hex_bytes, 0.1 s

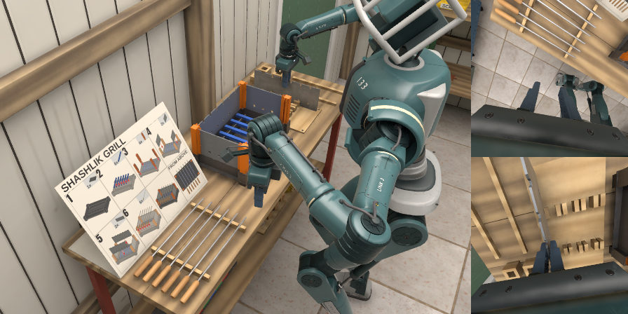R 199 952 1496, 0 100 0, -51 1 -86, 6. L 67 818 775, 0 100 0, 26 0 97, 37. Base. Camera 1041, 0 67 75, 100 0 0

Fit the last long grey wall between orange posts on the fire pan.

800800800800800800FFF800800800800800800A8B800800800
